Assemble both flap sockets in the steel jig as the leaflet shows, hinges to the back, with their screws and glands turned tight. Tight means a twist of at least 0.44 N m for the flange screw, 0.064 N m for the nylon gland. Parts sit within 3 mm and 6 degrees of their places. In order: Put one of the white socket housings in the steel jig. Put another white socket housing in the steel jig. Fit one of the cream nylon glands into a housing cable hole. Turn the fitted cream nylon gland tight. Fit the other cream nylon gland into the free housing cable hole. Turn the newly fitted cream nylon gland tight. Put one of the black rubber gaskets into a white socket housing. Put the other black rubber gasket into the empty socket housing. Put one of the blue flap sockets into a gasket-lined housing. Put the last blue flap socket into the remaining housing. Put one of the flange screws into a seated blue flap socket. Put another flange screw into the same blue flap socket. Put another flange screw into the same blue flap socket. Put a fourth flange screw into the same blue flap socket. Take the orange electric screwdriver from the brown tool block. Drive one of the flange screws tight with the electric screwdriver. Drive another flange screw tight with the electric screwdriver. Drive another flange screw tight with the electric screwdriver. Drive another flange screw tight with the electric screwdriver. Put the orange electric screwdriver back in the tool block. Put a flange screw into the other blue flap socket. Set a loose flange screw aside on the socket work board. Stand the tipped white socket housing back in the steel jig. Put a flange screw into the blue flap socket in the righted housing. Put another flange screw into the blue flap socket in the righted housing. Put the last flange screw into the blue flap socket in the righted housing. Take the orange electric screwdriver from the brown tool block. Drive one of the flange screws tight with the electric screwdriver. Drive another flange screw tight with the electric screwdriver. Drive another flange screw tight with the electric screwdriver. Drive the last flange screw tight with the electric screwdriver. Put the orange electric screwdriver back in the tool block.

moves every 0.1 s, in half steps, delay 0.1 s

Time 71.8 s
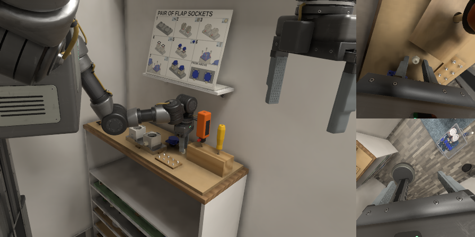C521 R544532335500600500532500405110e501450290 L512638506500600500459500409035e441595483

hold
L500500500500500500465
hold
hold
hold
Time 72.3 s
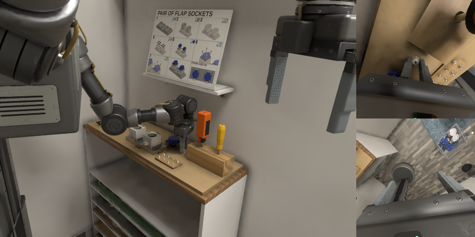C521 R544532335500600500532500405110e501450290 L512638506500600500459500409018e441595482

hold
L500494500
L500488503502496499500
L501480504505478489500
L499476508511456480500
L495470513514440471500
